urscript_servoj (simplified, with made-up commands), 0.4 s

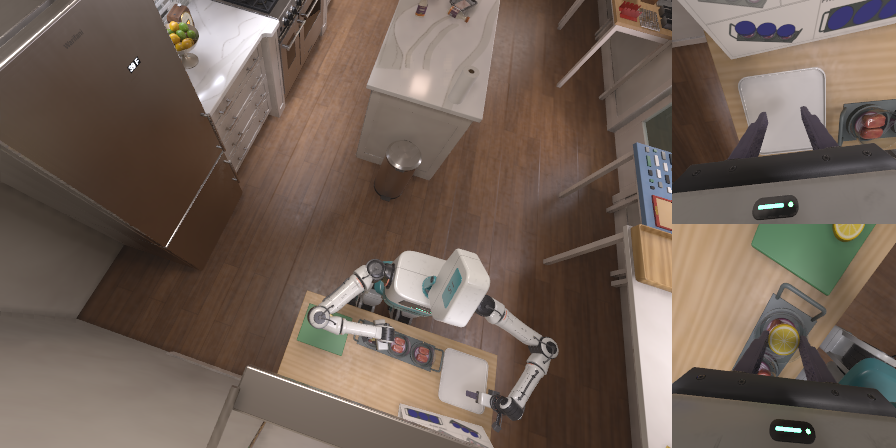R joints 91 38 -100 136 -96 83 -12, 285 -122 178, 0 -1 -100, -94 -34 0, 56. L joints 72 75 -69 107 86 -94 31, 410 398 212, -1 0 -100, -1 -100 0, 62. Torso joints 380. Base. Camera 397 -417 1704, -38 -4 -92, -28 96 8
right: servoj([1.5861, 0.6680, -1.7456, 2.3689, -1.6784, 1.4544, -0.2107])
right: rq_move(144)
left: servoj([1.2511, 1.3108, -1.2128, 1.8726, 1.5092, -1.6466, 0.5370])
left: rq_move(132)
set_torso([0.380])
set_base([0.000, 0.000, 0.0000])

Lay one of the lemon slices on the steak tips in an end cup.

right: servoj([1.5614, 0.3185, -1.6990, 2.1566, -1.6496, 1.4651, -0.0744])
right: rq_move(147)
left: servoj([1.2523, 1.3119, -1.2115, 1.8723, 1.5119, -1.6475, 0.5357])
